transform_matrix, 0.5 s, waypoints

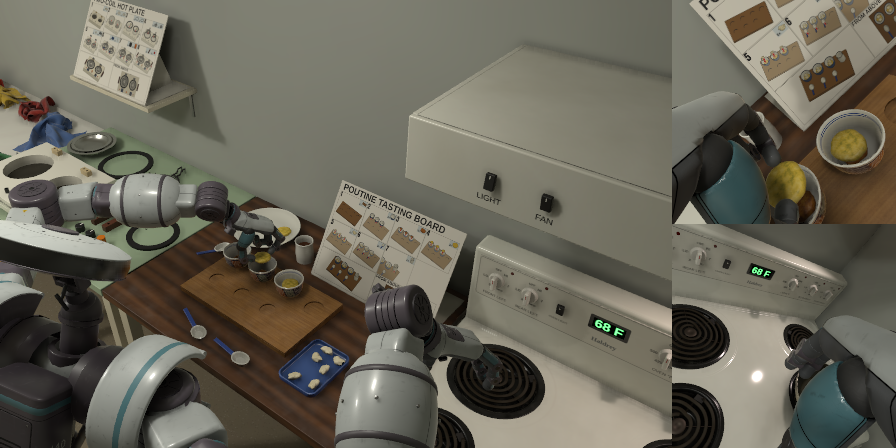R 341 -639 328, -1 0 -100, 63 -78 0, 119, tips 21 -14 152, 30 130 154, 6 130 155. L 761 16 108, -1 -1 -100, -85 53 0, 24, tips 25 -27 133, 25 -88 135, 9 -54 83. Camera -456 -780 1248, 74 34 -58, 41 -91 -1
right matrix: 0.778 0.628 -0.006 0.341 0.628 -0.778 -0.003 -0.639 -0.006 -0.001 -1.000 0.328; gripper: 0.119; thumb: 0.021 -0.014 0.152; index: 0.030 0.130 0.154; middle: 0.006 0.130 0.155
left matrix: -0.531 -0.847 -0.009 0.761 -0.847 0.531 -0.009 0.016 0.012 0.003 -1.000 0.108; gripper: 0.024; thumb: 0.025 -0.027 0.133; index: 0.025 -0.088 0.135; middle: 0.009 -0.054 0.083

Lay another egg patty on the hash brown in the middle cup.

right matrix: 0.778 0.628 -0.007 0.341 0.628 -0.778 -0.003 -0.639 -0.007 -0.002 -1.000 0.327
left matrix: -0.410 -0.912 -0.001 0.771 -0.912 0.410 0.002 0.027 -0.001 0.002 -1.000 0.109; gripper: 0.009; thumb: 0.025 -0.030 0.132; index: 0.025 -0.085 0.134
